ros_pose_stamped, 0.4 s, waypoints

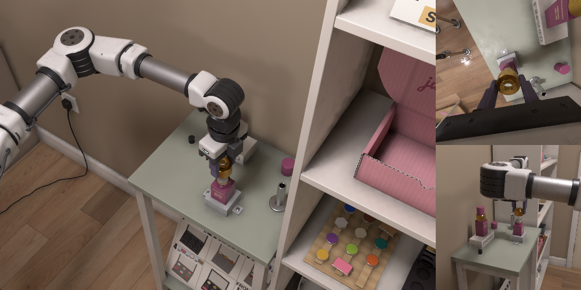R 705 -219 161, 0 0 -100, 100 7 0, 44. Camera 217 -721 1095, 43 46 -77, 73 -68 0
pose: {position: {x: 0.7054, y: -0.2186, z: 0.1611}, orientation: {x: -0.680, y: -0.733, z: -0.001, w: 0.000}}
gripper: {position: 0.0440}

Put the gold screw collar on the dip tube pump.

pose: {position: {x: 0.7062, y: -0.2193, z: 0.1243}, orientation: {x: -0.680, y: -0.733, z: -0.001, w: 0.000}}
gripper: {position: 0.0391}
